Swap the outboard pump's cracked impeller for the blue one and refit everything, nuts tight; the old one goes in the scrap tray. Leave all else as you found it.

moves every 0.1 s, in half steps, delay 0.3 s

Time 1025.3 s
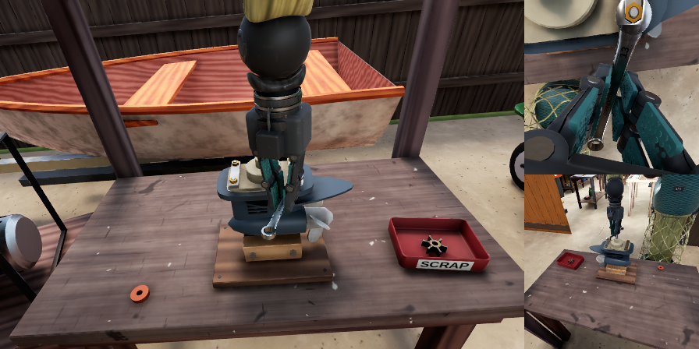C534 R503570340502600499591498459013e512406286

R485496510504520503500
R482496512504526503500
R483496511504522503500
hold
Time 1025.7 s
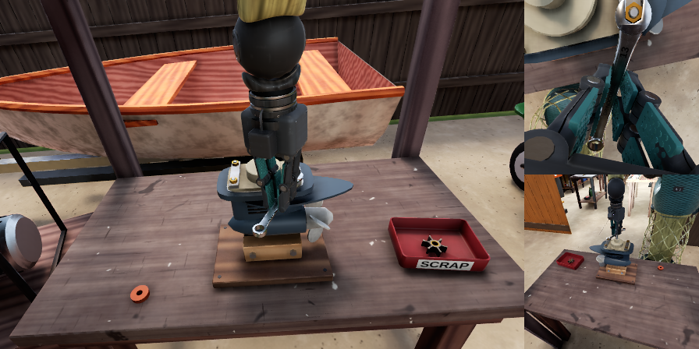C534 R502570341502600499588498453013e510406287

hold
R483496511504520503500
R483496514504526503500
R484496513504522503500
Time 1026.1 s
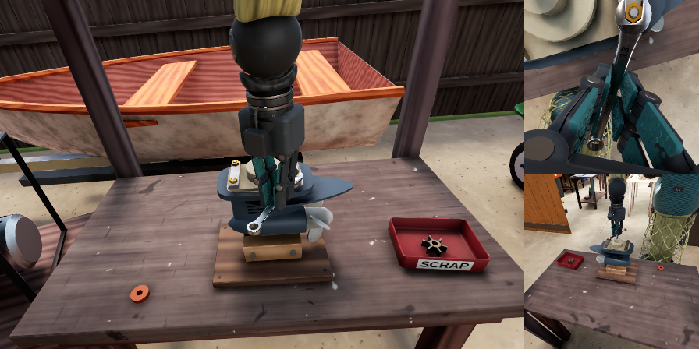C534 R501570341501600499585498447013e508405288

hold
R490496510504514503500
hold
R488496511
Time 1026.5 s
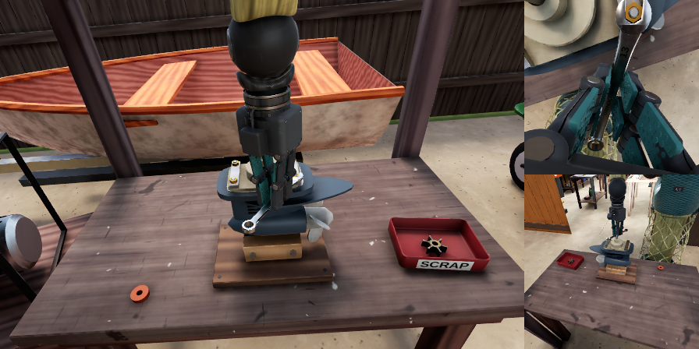C534 R500570342501600498582498442013e506405288

R486496512504520503500
R483496514504526503500
hold
R488496511
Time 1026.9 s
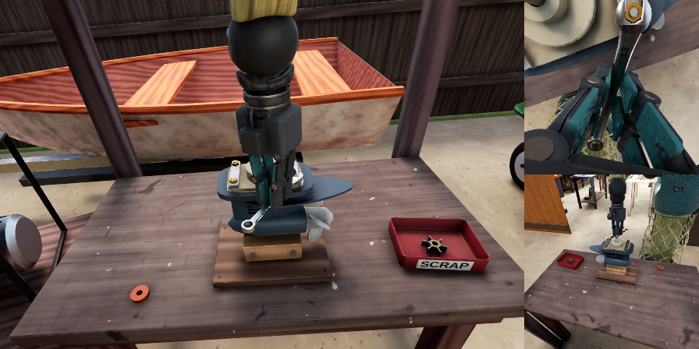C534 R500570342501600498581498441013e506405288

R490496510504514503500
hold
R488496511504516503500
R486496512504520503500
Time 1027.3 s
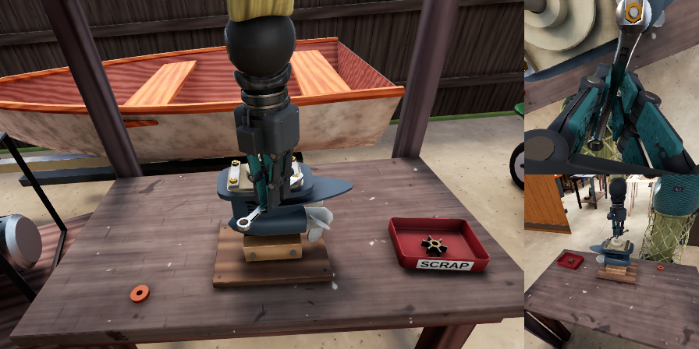C534 R499570343501600498578498437013e504405289

R484496516504526503500
hold
hold
R490498510505514502500
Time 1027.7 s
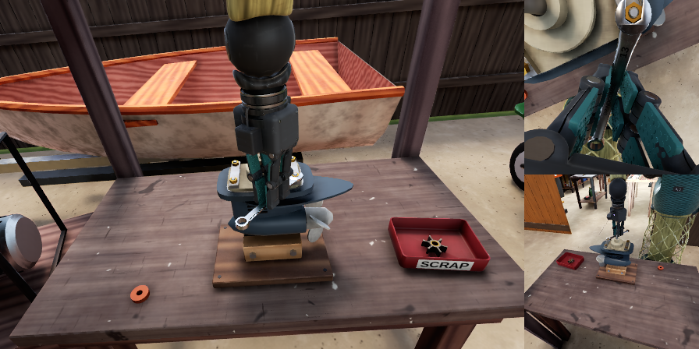C534 R498570343501600498576498435013e504405289

hold
hold
R487496514504522503500
R485496518504528503500
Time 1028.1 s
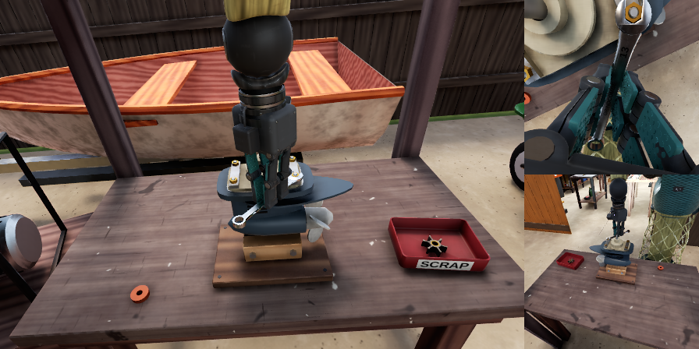C534 R498570343501600498574498432013e502405290

hold
hold
hold
R488496516504522503500
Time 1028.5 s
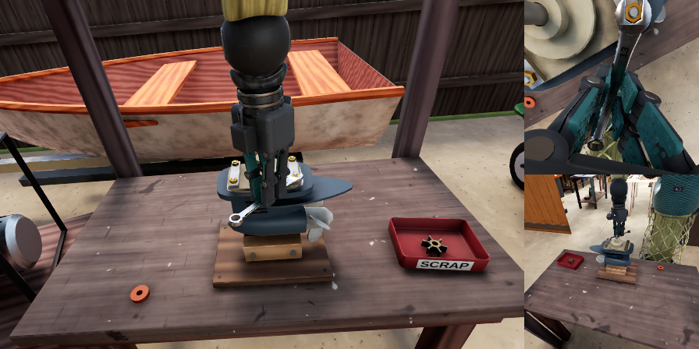C534 R497570344501600498569498428013e501405290

R485496518504528503500
R486496517
R489498513505518502500
hold
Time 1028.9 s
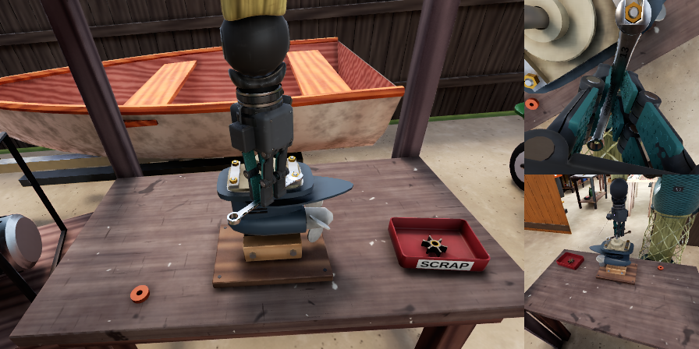C534 R497570344500600498567498426013e501405291

R491496512
hold
R488496516503522501500
R487496518503526501500
R487496518505524502500
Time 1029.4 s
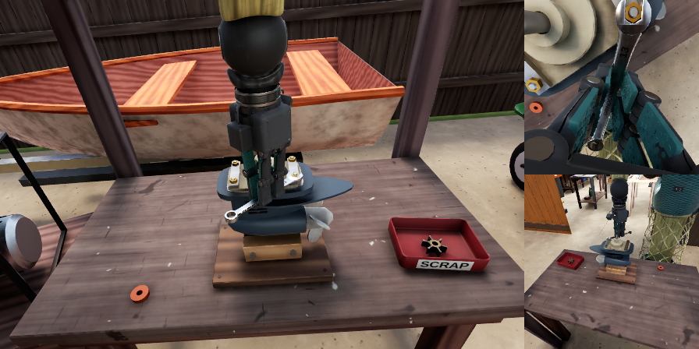C534 R496570345500600499565499424013e499405291

hold
hold
R496498505505504502500
R499498498504494503500
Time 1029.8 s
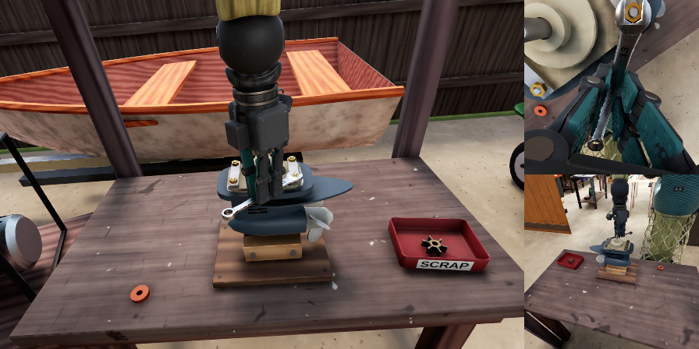C534 R496570346501600498560498420013e498405292

R501498497503494501500
R499496498
R498480501e509488483
R502462499500496500500
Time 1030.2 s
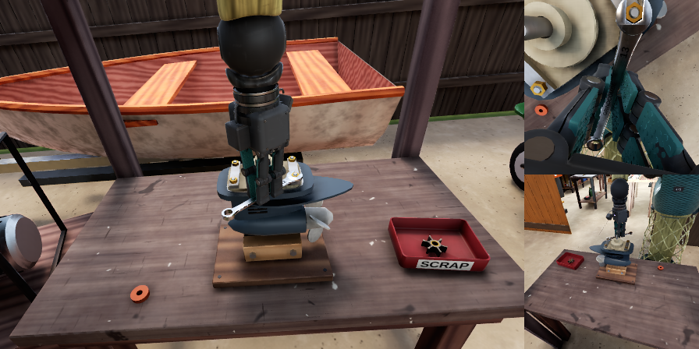C534 R496570345500600499562499421013e499405291

R516460491500476500500
R529466482500454500500
R544480476500432500500
R554490470500414500500
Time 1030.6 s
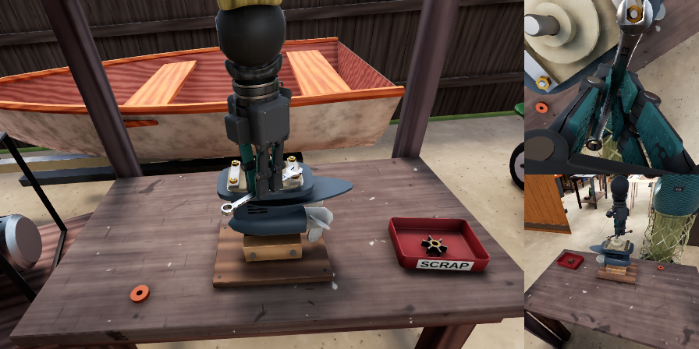C534 R496566345500600500564500423013e501402288

R558500468500408500500e614526441
R556506469500414500500
R544518476500432500500
R528526484499452498500
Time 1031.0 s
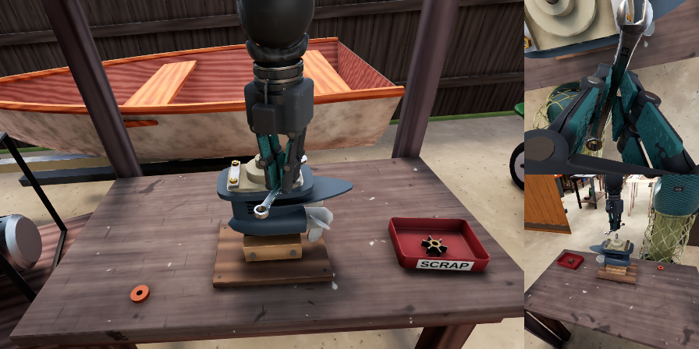C534 R505561340500600500592500462013e517402277

R510532492499476498500
R501532497
R499520498
R500506500500500500500
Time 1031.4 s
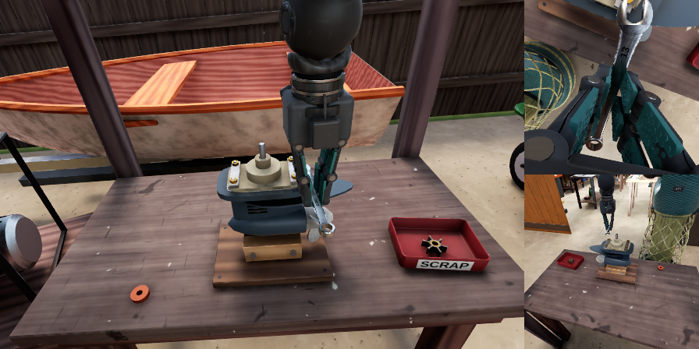C534 R515565335499600500599501513013e535409269

hold
hold
R497500504500498500500
R498500505
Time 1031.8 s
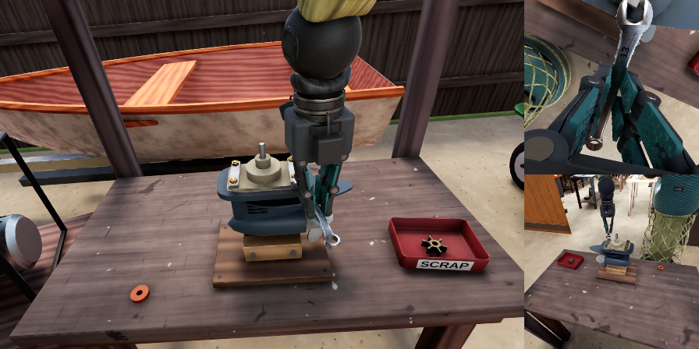C534 R515569335500600500599500516013e535411272

R497500511500498500500
R493500513
R493500513e501506506
R492500511e503506505
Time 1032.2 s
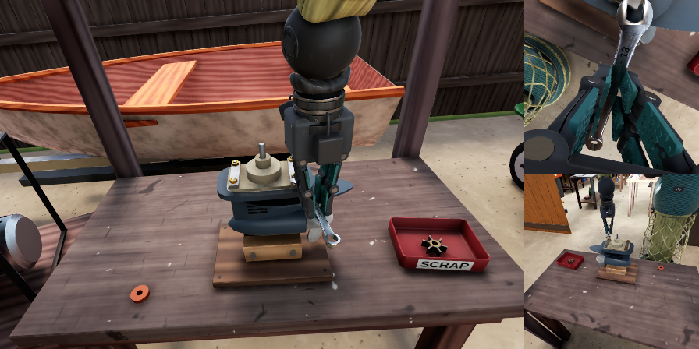C534 R515569335500600500598500517013e535411273

hold
hold
hold
R497500506
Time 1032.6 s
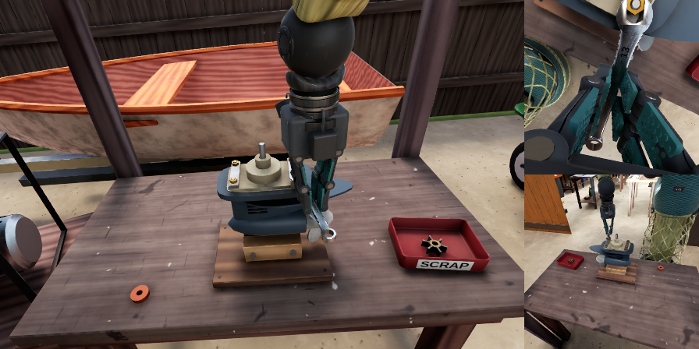C534 R514570338500600500598500518013e535412274

R492500511
R489500509500508500500
R484500504502514499500
R481498504500520500500
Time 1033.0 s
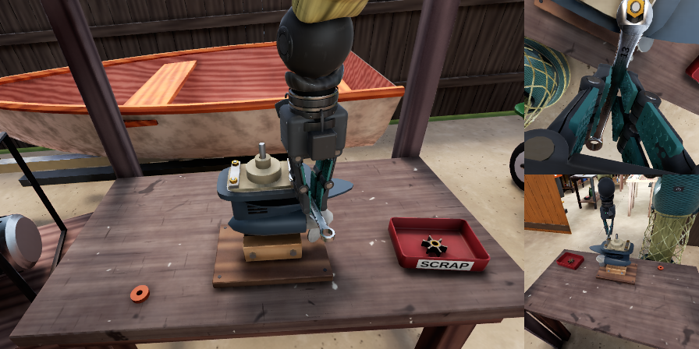C534 R514570339500600500598500518013e535413275

R477498504501528502500
R477498504502526503500
hold
R482498505
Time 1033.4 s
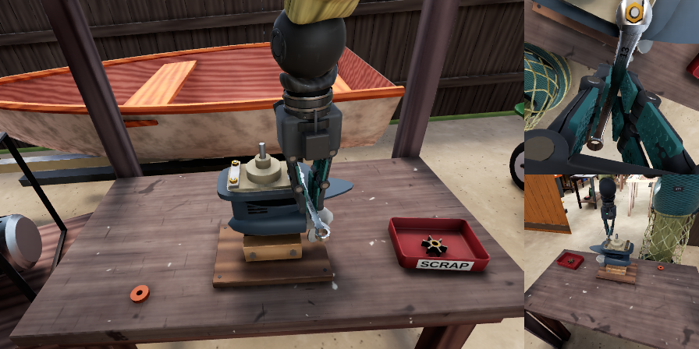C534 R513570339501600500599499512013e531411277

hold
R482498505500516504500
R479498503500522504500
R476498502500526504500
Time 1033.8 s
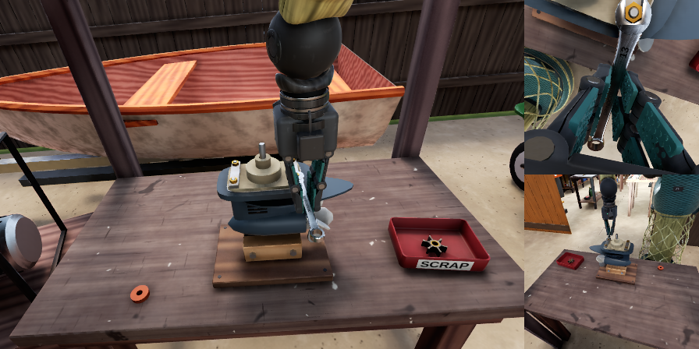C534 R512570339501600500600499507013e529410278

R477498504502522503500
R479498503500520504500
hold
hold
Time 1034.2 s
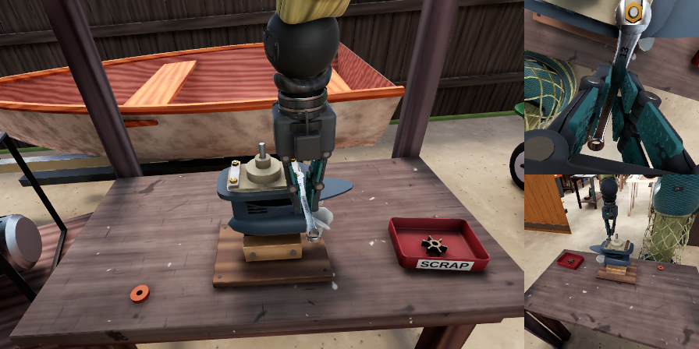C534 R511570339502600500600498503013e527409279

R477498504500524504500
R472496504500528504500
hold
R474498503501524506500
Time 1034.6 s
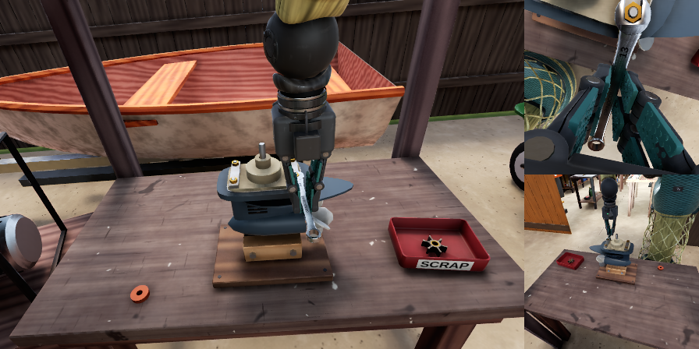C534 R511570339502600500600498503013e526409279

hold
hold
R488498502502502503500e536512482
R500498500502484503500e560522471
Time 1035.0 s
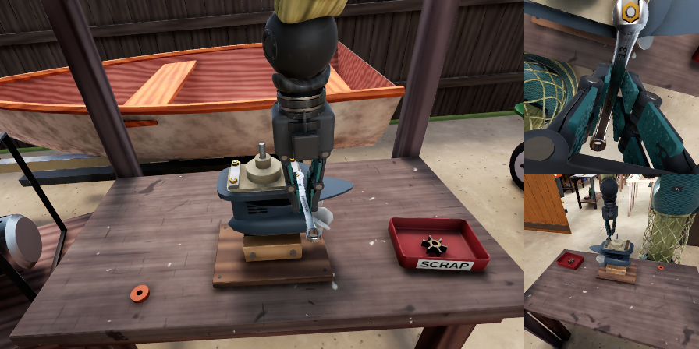C534 R511570339502600500600498500015e524409280

R501498502500490504500
R498498501500498504500
hold
hold
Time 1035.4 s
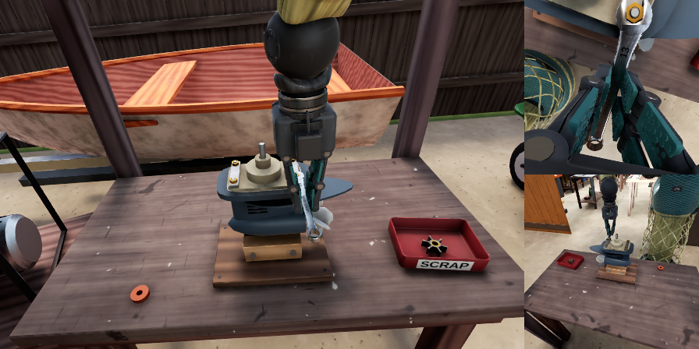C534 R512570339502600500600498508013e528410279

hold
R498498501
R498496501
R497480502
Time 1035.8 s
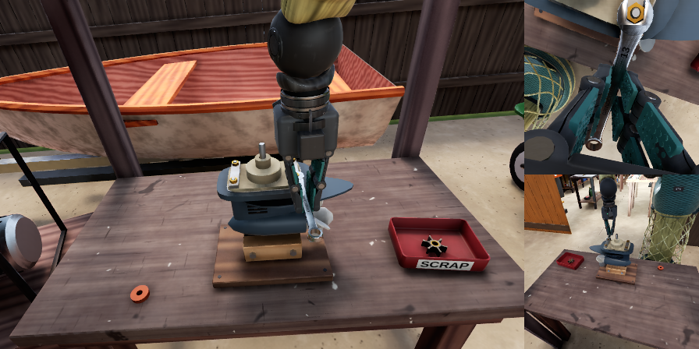C534 R512570339500600500600500508013e532411277

R494460501503498501500
R479446500503488501500
R461450496500476500500
R433472494499462498500
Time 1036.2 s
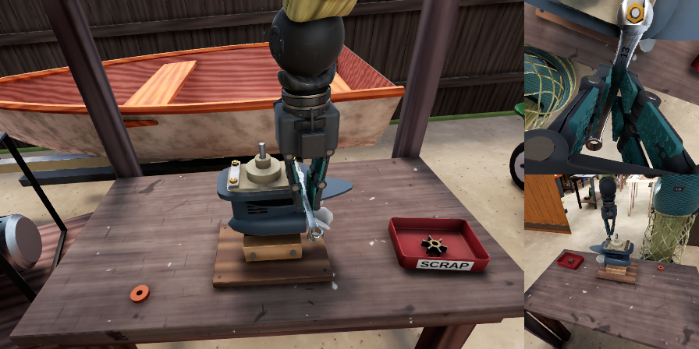C534 R512569339500600499600500508013e533411276

R412498494500452500500
R429524496500460500500e483512535
R460536497500474500500
R487536498499488503500
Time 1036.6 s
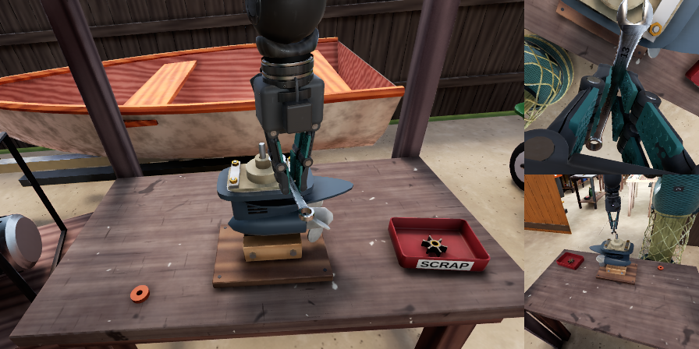C534 R503559338500600500597500526013e531406271

R497526499
R500520500
R498516501
R497510499
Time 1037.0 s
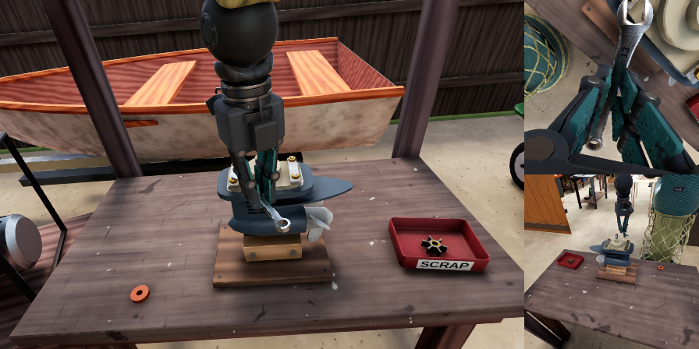C534 R493565337500600500589500546013e527409278

hold
hold
hold
R498500501
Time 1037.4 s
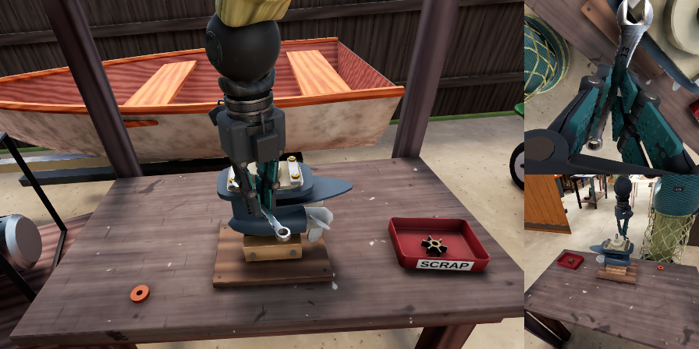C534 R493569338499600500589501546013e527411281

R497502504501498497500
R495502507
R491500509
R490498510
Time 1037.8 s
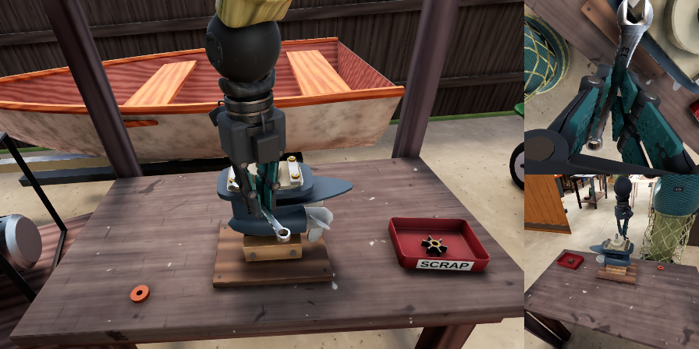C534 R493569337499600500589501546013e527411281

R490498510
hold
hold
hold
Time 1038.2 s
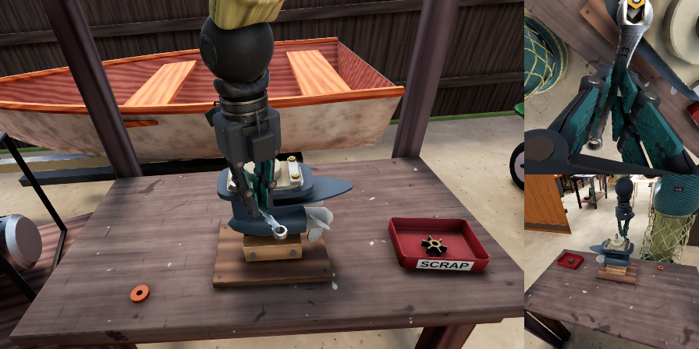C534 R492570339501600500588499547013e524411283

hold
R494500506
R489502509500504500500
R479502503500522500500
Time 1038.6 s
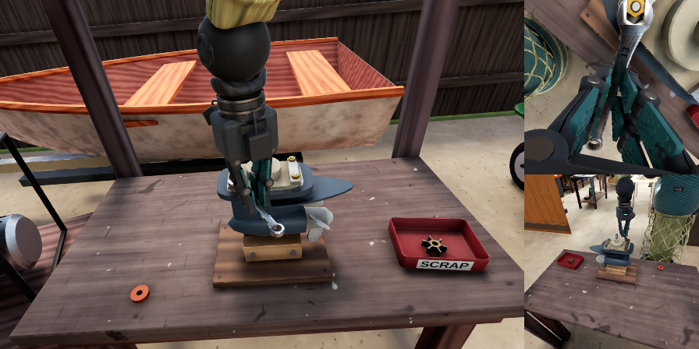C534 R491570340500600500589499547013e524411284

R469500494501542502500e453482515
R460498495501554502500e442480519
R457498497501560502500e435480518
R456498504501560502500e434484516
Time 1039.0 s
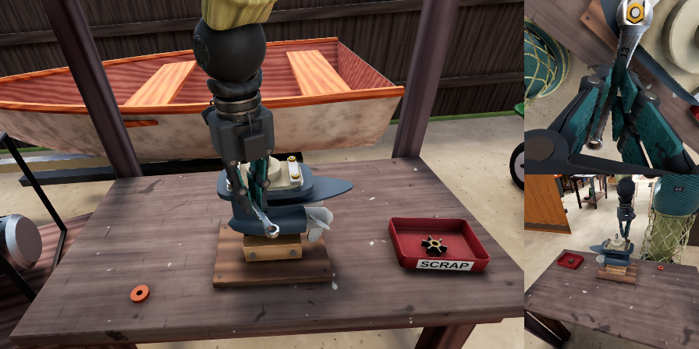C534 R489570340501600500592499540013e520410286

R458498507501560502500e435486515
R458498512502560503500e438488516
R459498516502560503500
R459496521502562503500
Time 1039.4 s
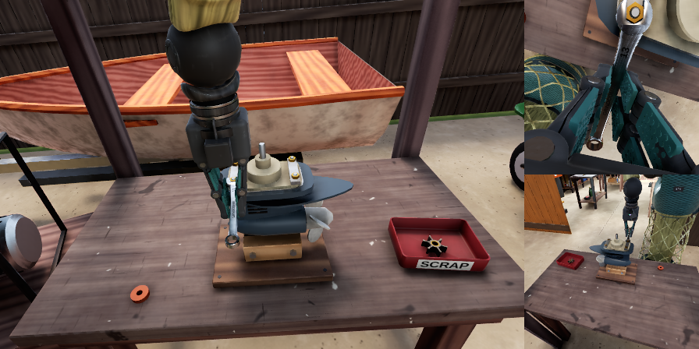C534 R481570338501600500600499499013e505406289

R462496526502562503500
R465496528504562503500
R468496534504564503500
R470496537504564503500
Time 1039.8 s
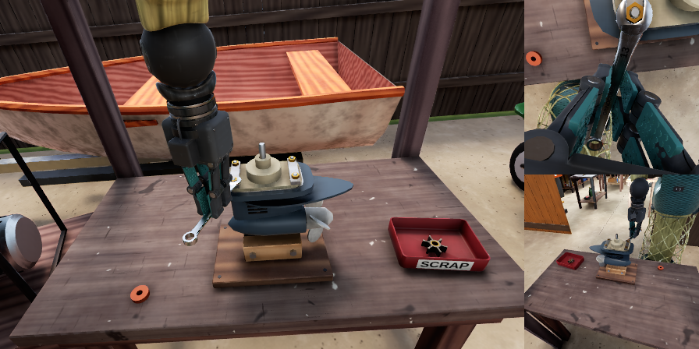C534 R474570340501600499590499457013e490403293

R474496540505566502500
R479496544504566500500e456504511
R483496544504566500500e457506513
R488496548505566502500e454506512
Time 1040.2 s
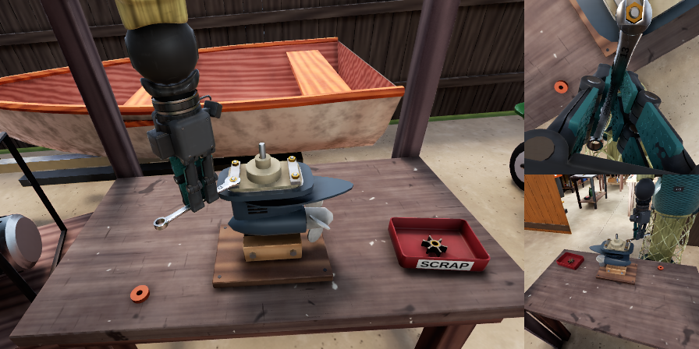C534 R467570345501600498563498423013e478404296

R492498548506566499500e453506510
R497498540506556499500e464506506
R500496532506540499500
R501496522506526499500
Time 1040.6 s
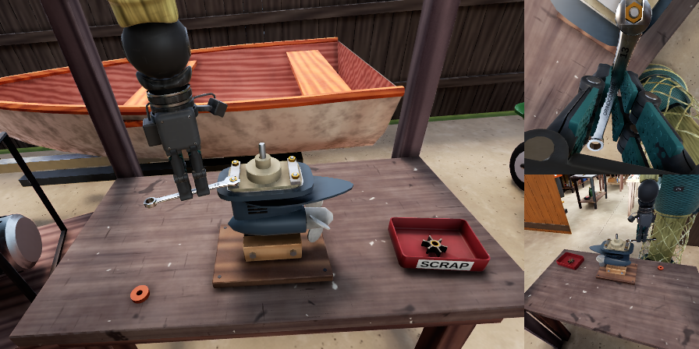C534 R463570352500600498525498403013e469405299

hold
hold
R504496519506520499500
R502496524505526497500
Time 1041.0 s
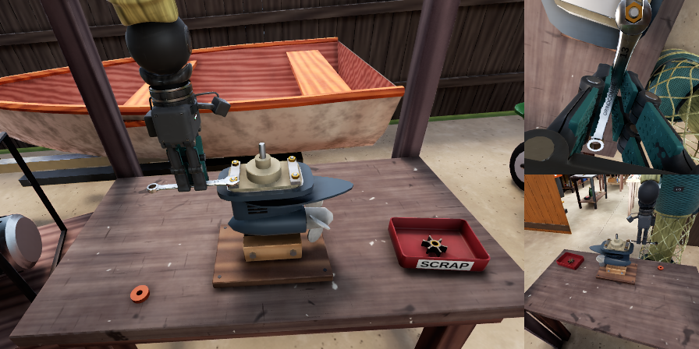C534 R463570356499600498501498400013e465407300

R503496521503522498500
hold
hold
R504496519505518497500
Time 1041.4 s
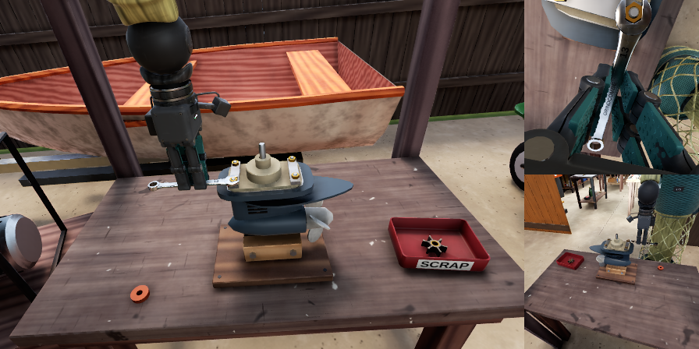C534 R463570357499600498496498400013e464407301

R503496521505524497500
R504496519505522497500
hold
R503496514
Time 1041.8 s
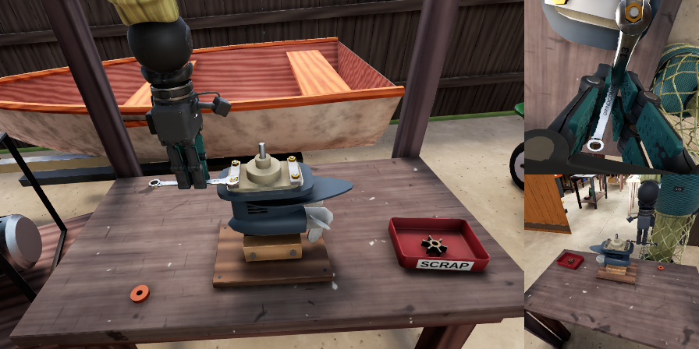C534 R463570358499600498492498400013e463407301

hold
hold
R504496519503518498500
R505496522503524498500
R504496520505522497500
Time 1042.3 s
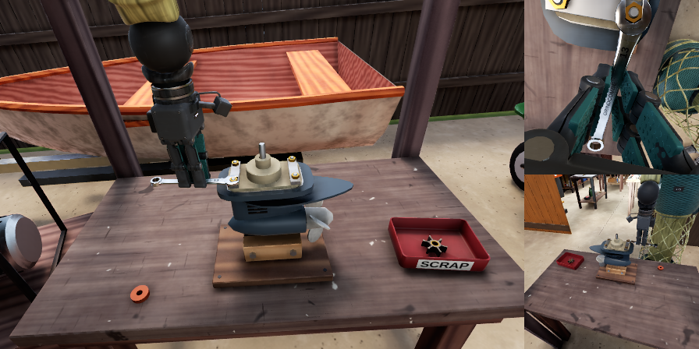C534 R463570358499600498488498401013e463407301

hold
hold
R505496518503520498500
R505496522503526498500
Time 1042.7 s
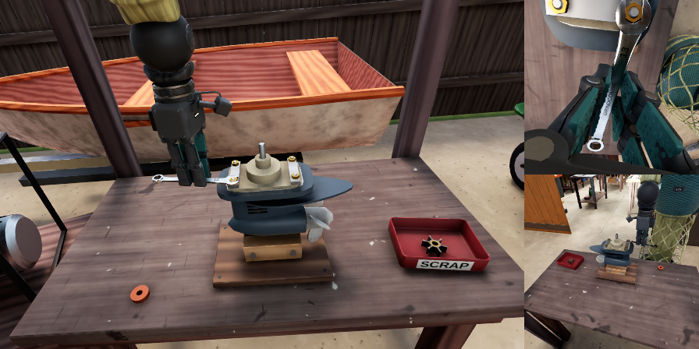C534 R463570359499600498482498402013e462408301

R506496519
R504496516505516497500
hold
hold
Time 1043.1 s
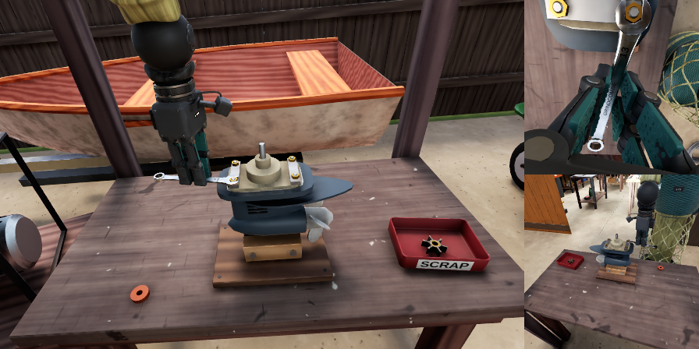C534 R463570360499600498477498403013e461408302

R505496518505520497500
R507496521505526497500
hold
R506496515503516498500
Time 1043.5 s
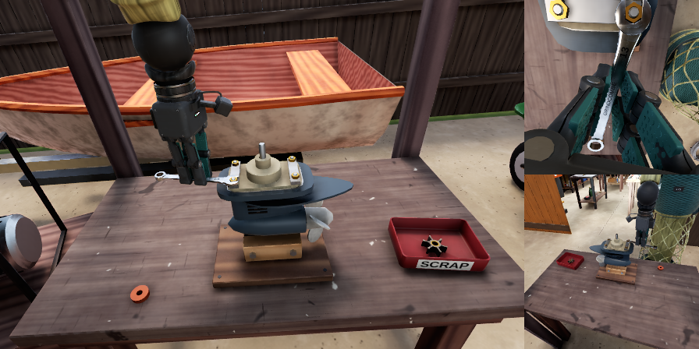C534 R463570361499600498475498403013e460408302

hold
hold
R508496518505522497500
R509496520505528497500
R508496518
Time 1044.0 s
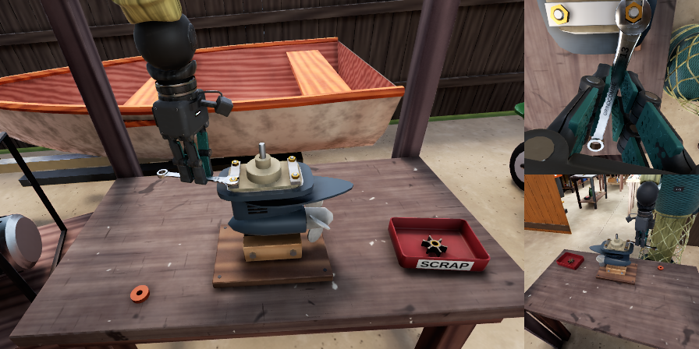C534 R463570362499600498470498405013e459409302

hold
hold
R508496518503522498500
R510496522503528498500
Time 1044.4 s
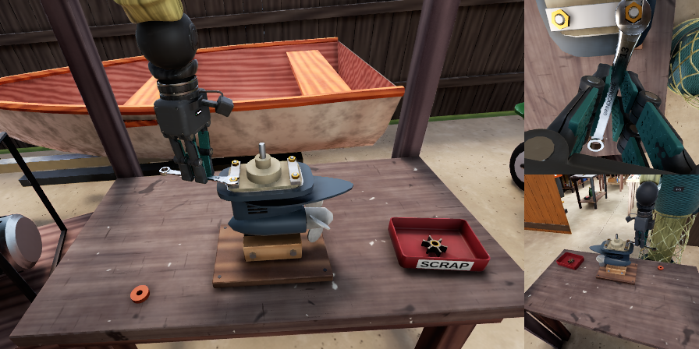C534 R464570363499600498465498406013e458409303

R511496519505524497500
R509496516505518497500
hold
hold
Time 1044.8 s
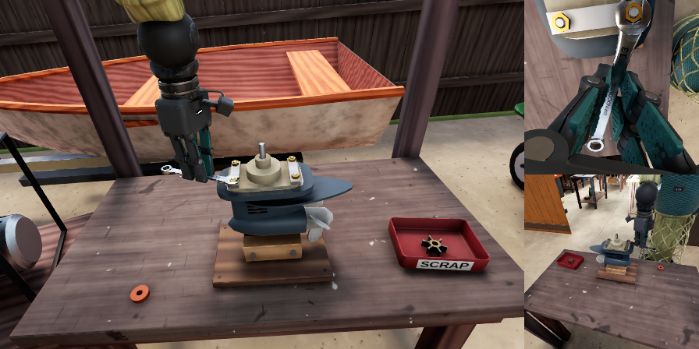C534 R464570364499600498460498409013e458410303

R510496517503522498500
R511496519503528498500
R510496517
hold
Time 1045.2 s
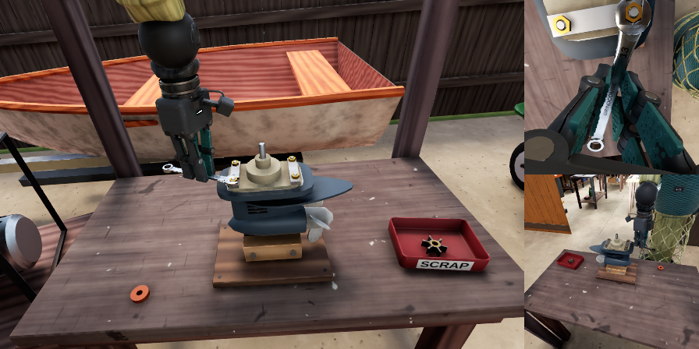C534 R464570364499600499457498410013e457410303

hold
R511496517504522495500
R513496520504528495500
hold
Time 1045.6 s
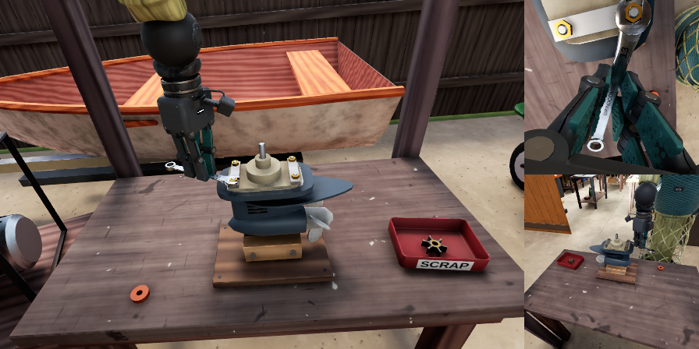C534 R464570365499600498453498412013e457410303

R510496515504520495500
hold
hold
R511496517503522496500
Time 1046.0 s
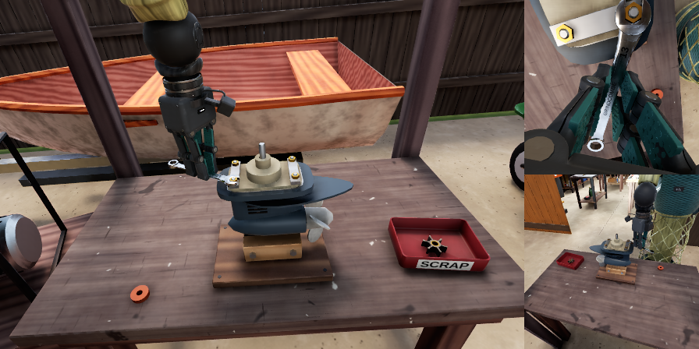C534 R465570366499600499448498415013e456410304

R513496520503528496500
hold
R512496518505524497500
hold
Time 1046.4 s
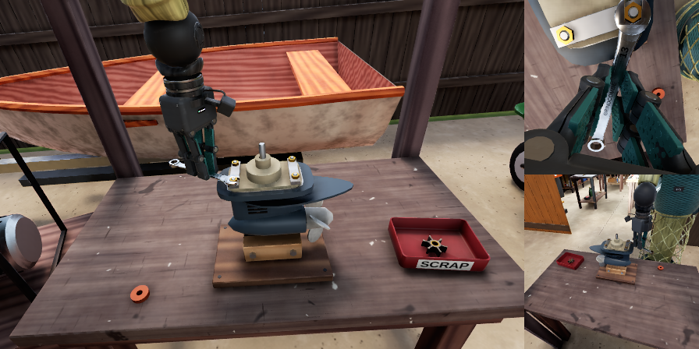C534 R465570366499600498446498416013e455411304

hold
R505498509505506497500
R497500499505490497500e498492492
R497500499505492497500
R499496498
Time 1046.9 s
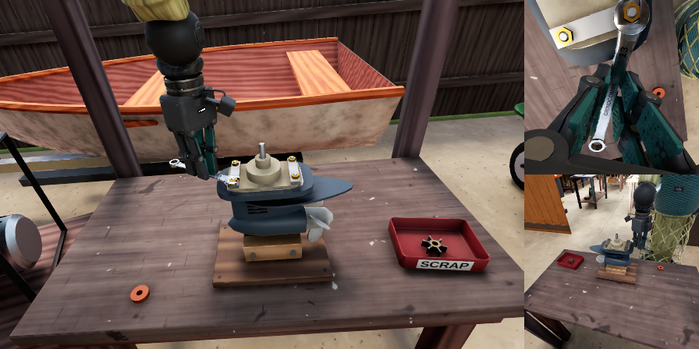C534 R465570366499600498445497417014e455411304

R500480500
R500462500500492500500
R496456493500458500500
R490464483500424500500e551470472
